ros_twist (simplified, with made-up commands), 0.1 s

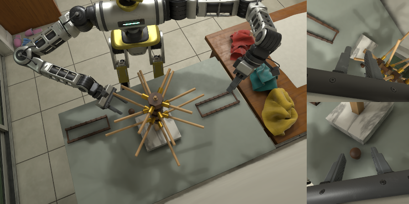R 394 -103 87, 36 67 -65, 88 -47 0, 54. L 466 363 295, 33 -39 -86, 52 -68 51, 30. Base. Camera 810 37 1005, -42 2 -91, 12 99 -4

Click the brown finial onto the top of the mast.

right_twist: {linear: {x: -0.016, y: 0.036, z: -0.024}, angular: {x: 0.00, y: 0.00, z: 0.00}}
right_gripper: {position: 0.054}
left_twist: {linear: {x: 0.000, y: 0.000, z: 0.000}, angular: {x: 0.00, y: 0.00, z: 0.00}}
left_gripper: {position: 0.030}
cmd_vel: {linear: {x: 0.000, y: 0.000}, angular: {z: 0.00}}
